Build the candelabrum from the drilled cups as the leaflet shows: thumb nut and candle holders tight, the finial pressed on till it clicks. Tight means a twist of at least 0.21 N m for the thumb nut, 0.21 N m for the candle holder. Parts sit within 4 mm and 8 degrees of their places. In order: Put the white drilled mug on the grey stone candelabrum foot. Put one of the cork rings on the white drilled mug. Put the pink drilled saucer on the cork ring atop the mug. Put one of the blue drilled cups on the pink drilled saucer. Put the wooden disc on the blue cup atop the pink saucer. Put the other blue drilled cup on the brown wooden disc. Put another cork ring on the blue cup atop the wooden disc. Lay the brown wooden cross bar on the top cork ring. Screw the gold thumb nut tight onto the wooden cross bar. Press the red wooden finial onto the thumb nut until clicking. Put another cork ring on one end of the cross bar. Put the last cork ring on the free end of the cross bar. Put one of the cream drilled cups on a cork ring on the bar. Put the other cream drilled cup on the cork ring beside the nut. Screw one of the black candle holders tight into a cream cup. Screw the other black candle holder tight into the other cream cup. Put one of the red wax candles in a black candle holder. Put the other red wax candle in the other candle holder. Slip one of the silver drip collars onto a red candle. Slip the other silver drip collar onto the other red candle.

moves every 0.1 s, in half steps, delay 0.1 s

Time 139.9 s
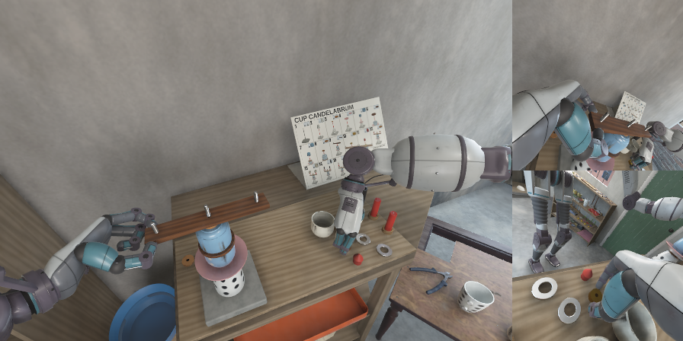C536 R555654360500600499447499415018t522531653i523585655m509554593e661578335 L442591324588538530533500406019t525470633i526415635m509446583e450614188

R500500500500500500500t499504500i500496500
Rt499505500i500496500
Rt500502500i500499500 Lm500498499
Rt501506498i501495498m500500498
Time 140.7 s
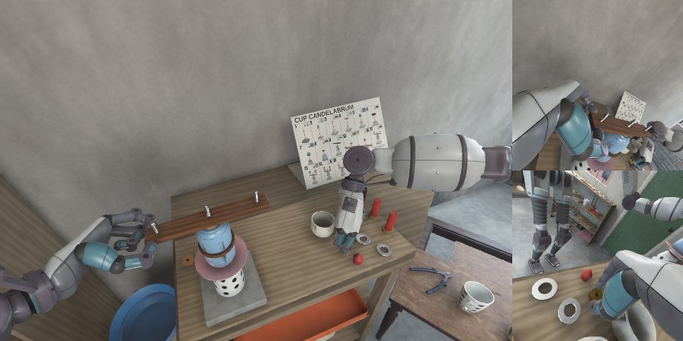C536 R555652360500600499447499415012t522535653i523581654m509554589e661577335 L442591324588538530533500405020t525470633i526415635m509444579e450614188

R500468500m500500496
R500476500m500500496
hold
R500500500m500500496
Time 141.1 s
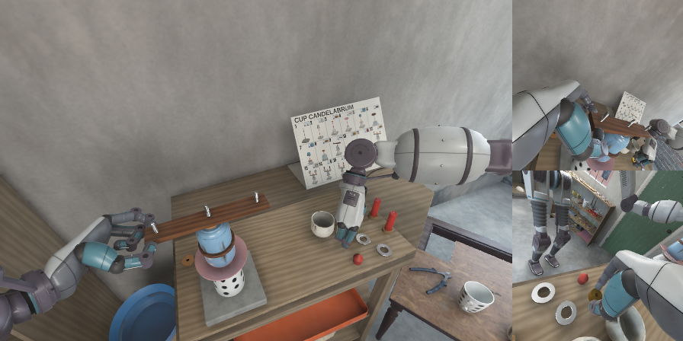C536 R555648360500600499447499415012t522535653i524581655m509554584e662575335 L442591323588538530533500406020t525470633i526415635m509444579e450614188

hold
Ri501490497m500500496
hold
R501490498500498500500m500501498
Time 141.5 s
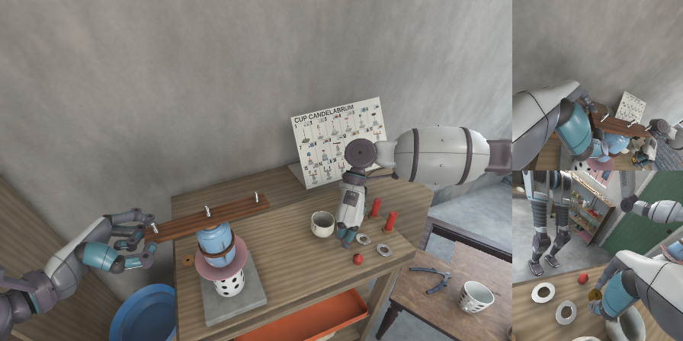C536 R555648360500600499447499415012t522535653i523581655m509554580e662575335 L442591324588538530533500405020t525470633i526415635m509444579e450614188

R500474500500494500500
R494448494500488500500
R485420485500484500500
R470408468500480500500e476472519
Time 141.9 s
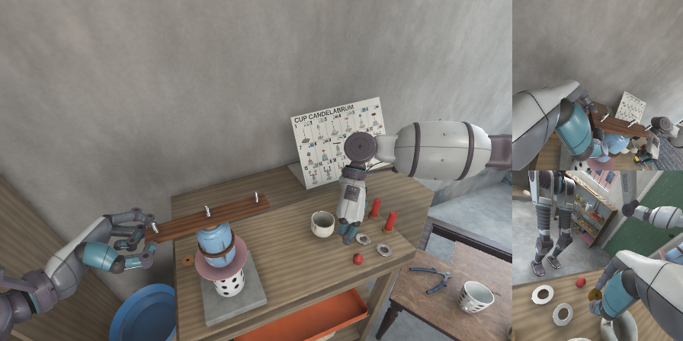C536 R555641359500600499452499412013t522535653i523581654m509555579e661574336 L442591324588538530533500406020t525470633i526415635m509444579e450614188

R454414451500476500500e462478520
R441426437498476499500e448488522
R435428434498478499500e440492520
R434428433498478499500e435490520
